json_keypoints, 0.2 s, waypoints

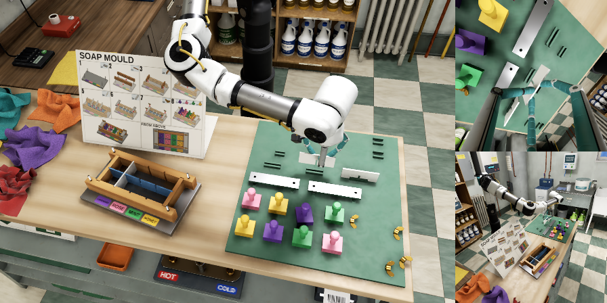R 543 -287 83, -13 19 -97, -55 80 23, 24, tips 0 3 196, 21 14 200, -21 14 200. Base. Camera 899 -878 914, -51 39 -76, 66 75 -6
{"arm": {"points": [558.4, -309.7, 199.9, 555.0, -304.8, 78.1, 530.8, -269.9, 88.0], "thumb": [0.0, 3.4, 195.6], "index": [21.2, 14.3, 199.6], "middle": [-21.5, 13.9, 199.5]}, "base": [0.0, 0.0, 0.000]}

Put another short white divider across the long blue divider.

{"arm": {"points": [553.0, -316.7, 238.4, 548.9, -311.3, 116.8, 524.7, -278.1, 126.4], "thumb": [0.0, 17.2, 189.4], "index": [17.4, 1.7, 197.3], "middle": [-17.8, 1.1, 196.9]}, "base": [0.1, -0.1, 0.000]}
